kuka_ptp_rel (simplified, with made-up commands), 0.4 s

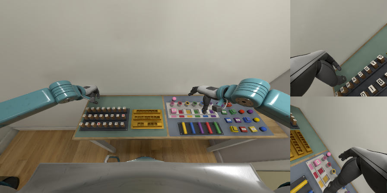R joints 27 71 -34 134 48 -66 39, 399 -272 202, 0 -1 -100, 96 30 0, 96, tips 15 -12 123, 21 106 124, 4 106 125. L joints 48 65 -62 122 35 -66 61, 450 286 153, 0 0 -100, -100 -1 0, 11, tips 15 -28 125, 15 -65 125, 6 -44 74. Torso joints 396. Base. Head 0 53. Camera 115 0 624, 61 0 -80, 0 -100 0

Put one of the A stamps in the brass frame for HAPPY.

L: PTP_REL {A1 -5.80, A2 -3.42, A3 -2.08, A4 -6.29, A5 -7.74, A6 6.09, A7 1.92}
L: GRIP(11.2)
